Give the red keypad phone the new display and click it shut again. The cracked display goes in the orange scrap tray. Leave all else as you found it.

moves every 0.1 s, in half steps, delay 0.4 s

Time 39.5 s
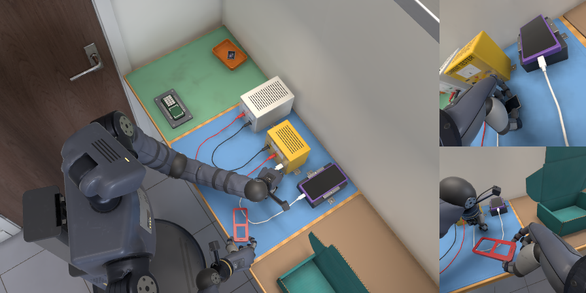C565 R514863335499571571600499502029t515517624i515576625m506545563r490543556l478541551e486818221 L543881385500600500443500418016t517475607i517433608m506455563r490458556l478458551e458856397

L453476483500526500500
L451480484500530500500
L452484485500530500500
L463486487500524500500e478506526
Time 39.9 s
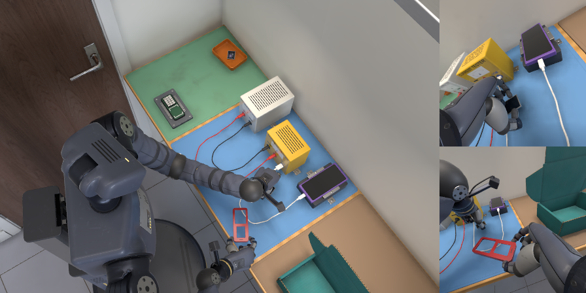C565 R514863335499571571600499502029t515517624i515576625m506545563r490543556l478541551e486818221 L538873382500600500439500421016t517475607i517433608m506455563r490458556l478458551e458857397

L475490491500516500500
L488496497499508502500
hold
L500500500
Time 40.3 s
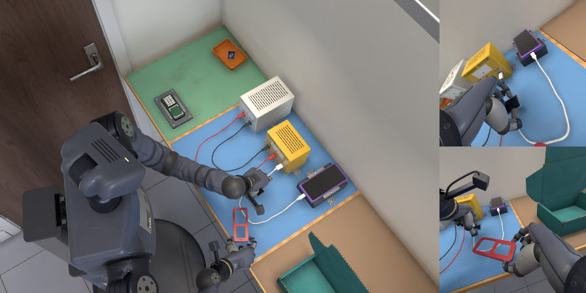C565 R514863335499571571600499502029t515517624i515576625m506545563r490543556l478541551e486818221 L528869379501600500424500436016t517475607i517433608m506455563r490458556l478458551e451859401

hold
B500500501
B500500508
B500500521
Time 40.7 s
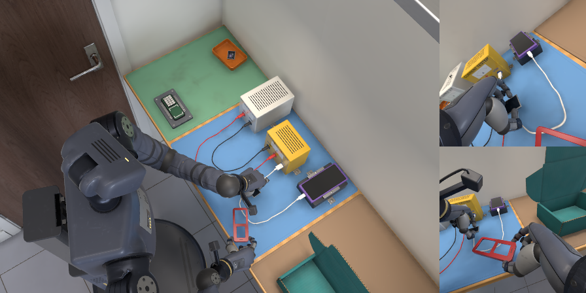C565 R514863335499571571600499502029t515517624i515576625m506545563r490543556l478541551e486818221 L526868378500600500420500440016t517475607i517433608m506455563r490458556l478458551e449860404

B500500536
R499500504 L499500504 B500500549
B500500560
L498500503 B500500569
B500500573
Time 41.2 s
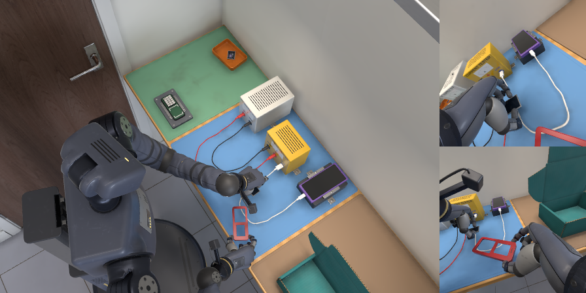C565 R514863337497571571600499504029t515517624i515576625m506545563r490543556l478541551e489818222 L525868380500600500422500438016t517475607i517433608m506455563r490458556l478458551e447860405

B500500574
B500500572
B500500567
B500500559
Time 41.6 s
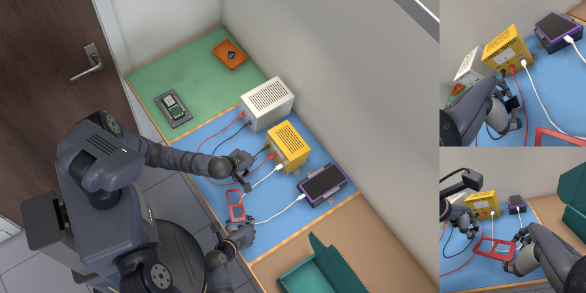C565 R512863354485571569598499521029t515517624i515576625m506545563r490543556l478541551e507819237 L515868399500600500434500425016t517475607i517433608m506455563r490458556l478458551e435860409

B500500547
L501500498 B500500534
L501500498502500501500 B500500519
L502500497
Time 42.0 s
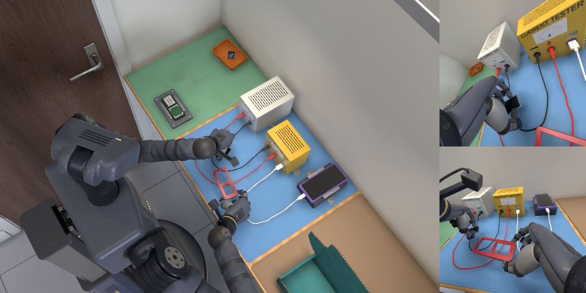C565 R505863375471571564591499542029t515517624i515576625m506545563r490543556l478541551e525819259 L499868419500600499451500413016t517475607i517433608m506455563r490458556l478458551e418860412

R502500497
hold
hold
Lt499497499i501507497r500499499
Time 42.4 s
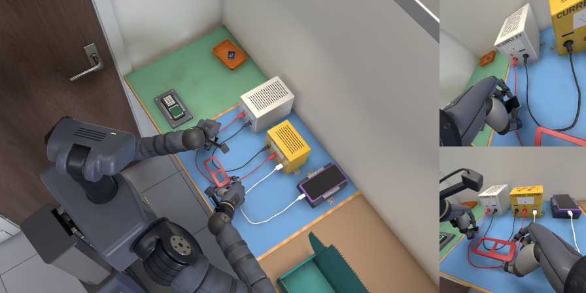C565 R500863384464571561586499551029t515517624i515576625m506545563r490543556l478541551e533819271 L489868428500600500461500408016t517475607i517433608m506455563r490458556l478458551e409860412

hold
hold
L486500514500508500500
L467500531500516500500
